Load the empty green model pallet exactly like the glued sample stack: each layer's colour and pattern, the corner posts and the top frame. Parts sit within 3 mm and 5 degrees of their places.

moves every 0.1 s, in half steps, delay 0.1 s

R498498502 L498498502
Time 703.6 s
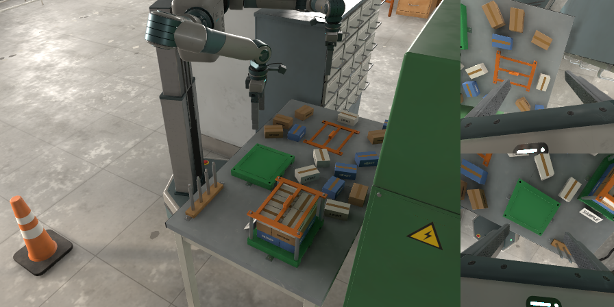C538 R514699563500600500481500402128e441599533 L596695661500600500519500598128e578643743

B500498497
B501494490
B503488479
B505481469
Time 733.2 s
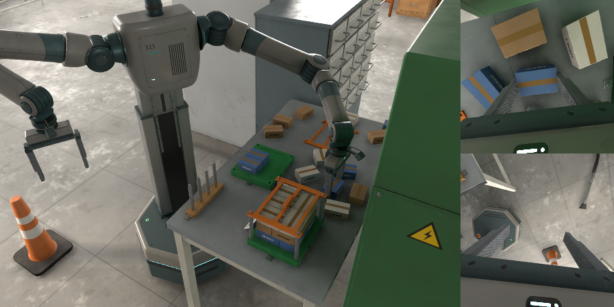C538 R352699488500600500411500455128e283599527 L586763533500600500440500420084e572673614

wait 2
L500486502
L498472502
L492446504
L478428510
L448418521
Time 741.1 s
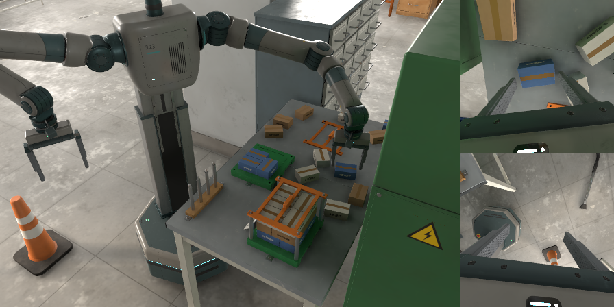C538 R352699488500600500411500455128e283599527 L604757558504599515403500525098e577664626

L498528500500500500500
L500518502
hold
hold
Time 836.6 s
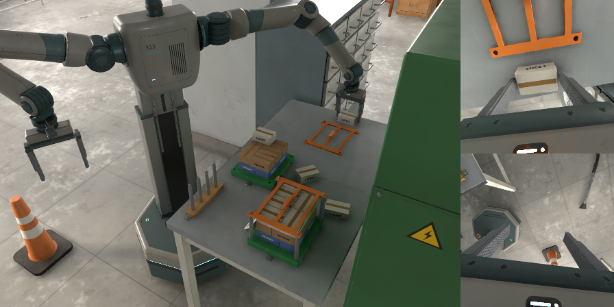C538 R352699488500600500411500455128e283599527 L628763659509599513419500559099e569641687

L498498502500500500478
hold
hold
L498498500
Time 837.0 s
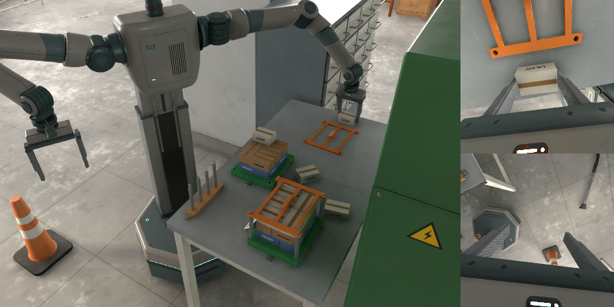C538 R352699488500600500411500455128e283599527 L628763659509599513419500559083e569641687

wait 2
L498486500500500500492
L494472498
L486446492
L470426484
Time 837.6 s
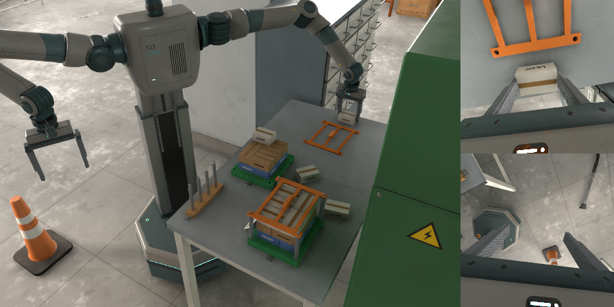C538 R352699488500600500411500455128e283599527 L628761659509599513419500559083e568641688

L446412467
L425408451
L407412437
L397422431500498500500
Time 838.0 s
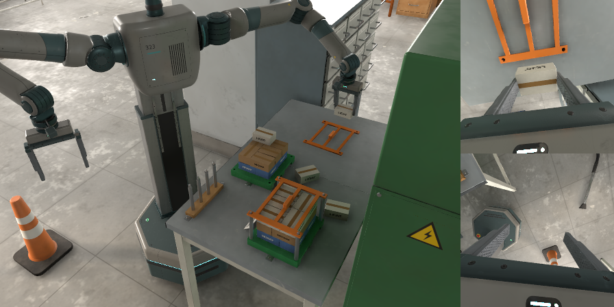C538 R352699489500600500411500455128e283599527 L620748653510599513419500559083e563639696

L389432425
L385440423
L381448421500498502500
L379454421
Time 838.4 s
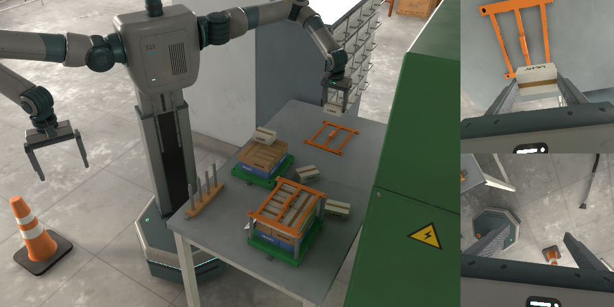C538 R352699488500600500411500455128e283599527 L601736639510599513419501558083e560637701

L379458419500498502500
L379460417500498502500
L377464417
L375466417500498502500
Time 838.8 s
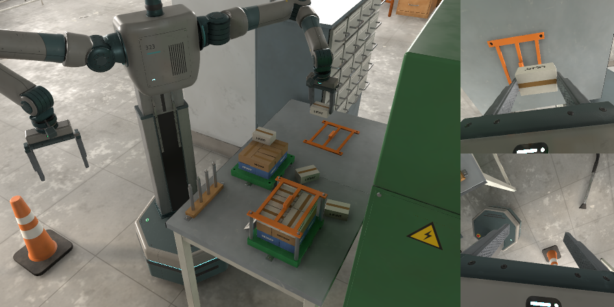C538 R352699488500600500411500455128e283599527 L585731627510599513418501557083e562636698

L375468419500498502500
L375468419500496502500
L377468419
L377468419
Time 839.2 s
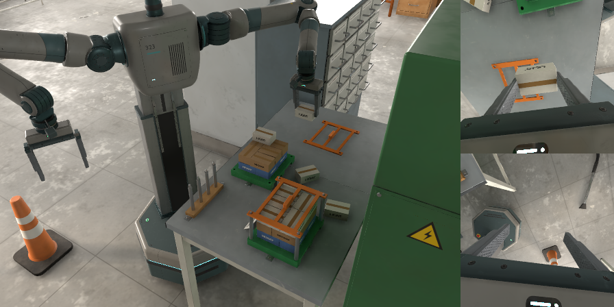C538 R352699488500600500411500455128e283599527 L566726614510599513417501556083e568637688

Re500502498 L377468417e547506373
L377470419498498502500
L377470419
L379472419500498500500
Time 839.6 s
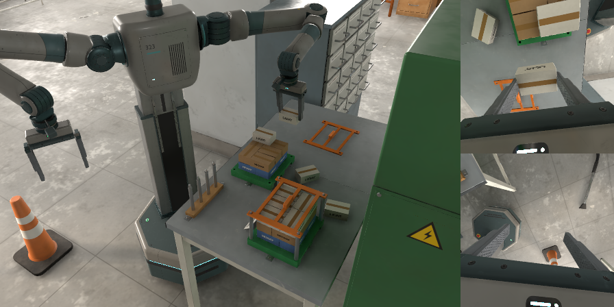C538 R352699488500600500411500455128e283599527 L547721600509599513417501555083e576639670

L377476419500498500500
L377482417e510500302
L381494421500498502500e494506306
L387504425500498502500e482506314
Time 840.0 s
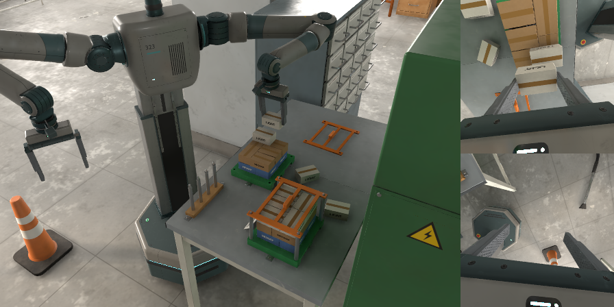C538 R352699488500600500411500455128e283599527 L526717584510599513416501554083e581640633

L405520439
L427532453
L454536471
L476532486
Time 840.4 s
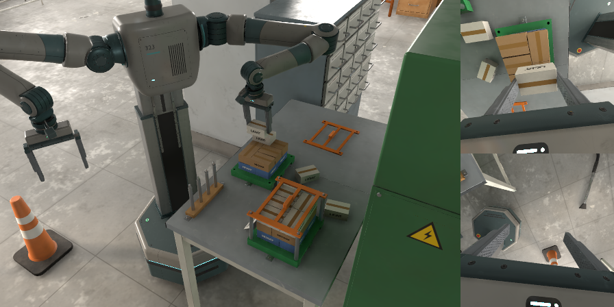C538 R351699488500600500411500455128e283599527 L513722575509599514416500554083e578643612

L490522496
hold
hold
hold
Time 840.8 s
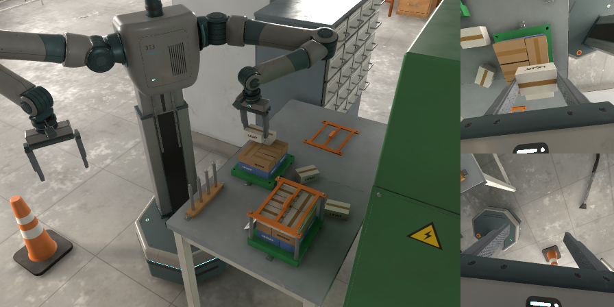C538 R352699488500600500411500455128e283599527 L512724575509599513416500554083e577645610

hold
L500498502
hold
hold
L502498504
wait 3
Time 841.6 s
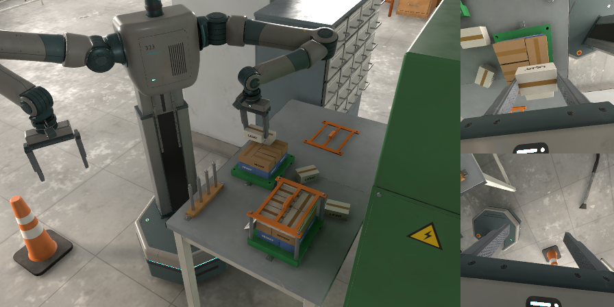C538 R352699488500600500411500455128e283599527 L512724575509599513416500554083e577645610

L504510500500498500500
L506522498
L506536500
L506544502
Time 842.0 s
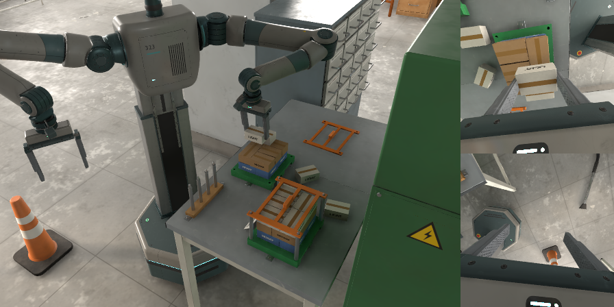C538 R352699488500600500411500455128e283599527 L512726574509599513415500553083e577646610

L506546506
L504542506
L504534506
L502526504
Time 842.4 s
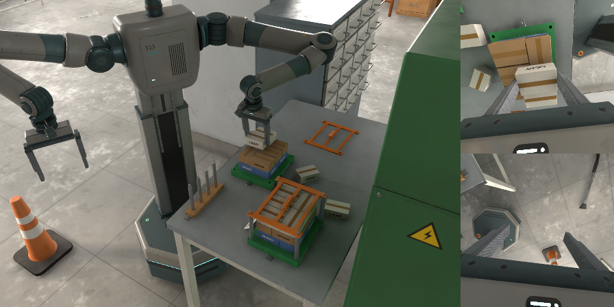C538 R352699488500600500411500455128e283599527 L513734575509599514415500553083e577650611

L500518504
hold
L500504502
hold
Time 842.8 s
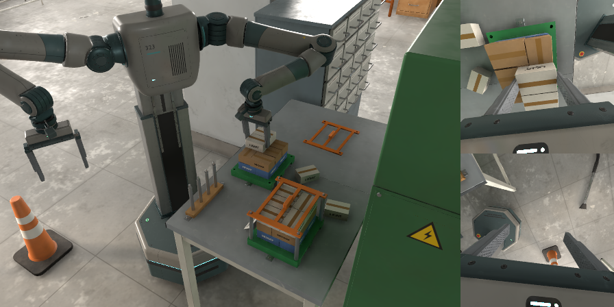C538 R352699488500600500411500455128e283599527 L513737575509599513415500553083e577653612

hold
hold
L500500502500498500512
hold
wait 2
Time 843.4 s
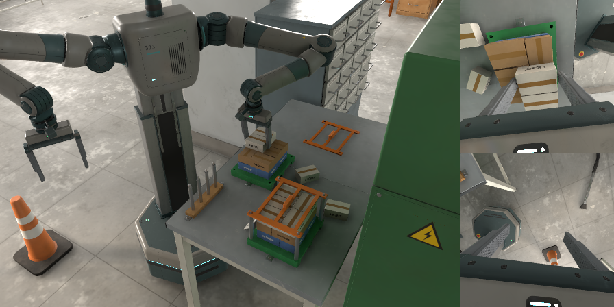C538 R352699488500600500411500455128e283599527 L513737575508599514415500552095e577653612

L500498502
L500488502
L500476502
L502452498e502468496
L506432490e504454496
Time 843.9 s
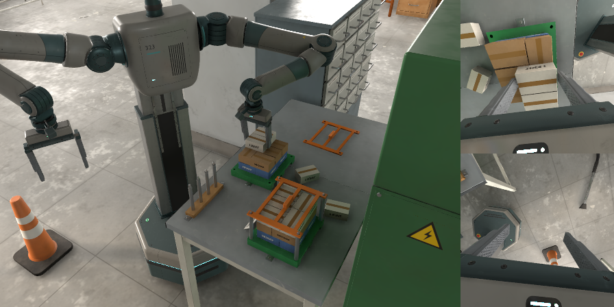C538 R352699488500600500411500455128e283599527 L513735575508599514415500552095e577652612

L514424474498502500500e506448498
L527428454496502502500e504452502
L539450426494502504500e502460498
L551476405492502506500
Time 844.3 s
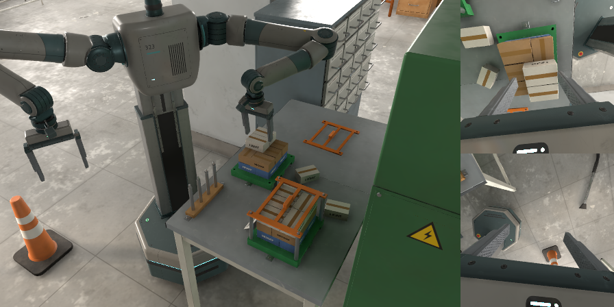C538 R352699488500600500411500455128e283599527 L515725571508599512415501553095e578645612

L559504389492502506500
L561524383490502506504
L561540383490502506500
L561552385488502504500
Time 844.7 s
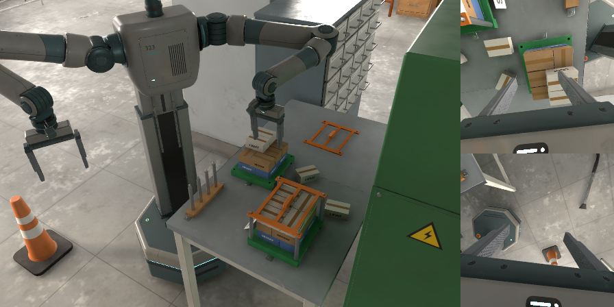C538 R352699488500600500411500455128e283599528 L524723555505599509416500554099e577642610

L559562387488502504500e486526464
L557572393490502504500
L551582405490502504500
L543588422
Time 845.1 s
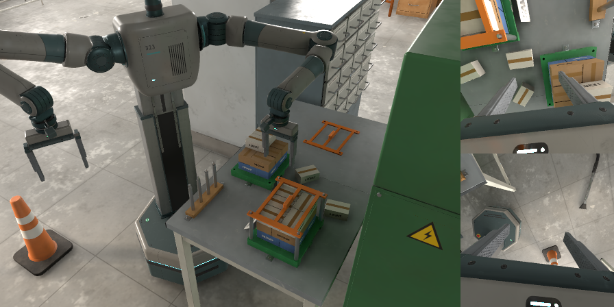C538 R352699488500600500411500455128e283599527 L533732537502600504416500554099e575646605

L531586446492502502500
L518580468
L508562486
L504544496
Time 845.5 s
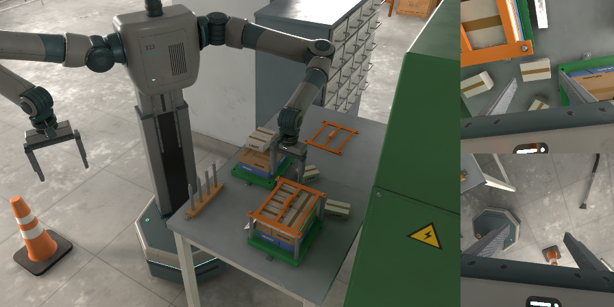C538 R352699488500600500411500455128e283599527 L539745526500600501416500555099e573653600

L502524500
hold
hold
hold
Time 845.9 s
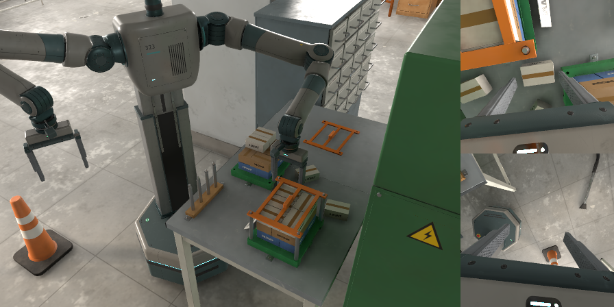C538 R352699488500600500411500455128e283599527 L540751526500600500417500555099e572656599

hold
L498512504
L496524504
L496540504
